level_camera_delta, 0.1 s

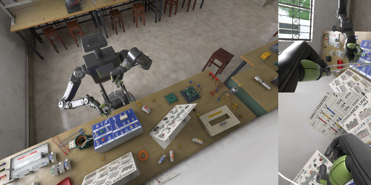R -242 882 378, 100 -1 8, 8 0 -100, 11, tips 18 29 106, 17 65 107, 6 43 74, -10 41 66, -21 39 60. L -163 651 444, -10 81 -58, 99 1 -17, 0, tips 13 -42 126, 17 -50 125, 6 -45 63, -10 -43 56, -22 -42 51. Base. Camera 2018, -4 86 51, 100 4 0

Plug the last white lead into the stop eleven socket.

R501500499500500500501t500499500i500500500m500500500r500500500l500500500 L502500499500500500500t504475490i505523489m500500501r500500500l501500500 B497472496
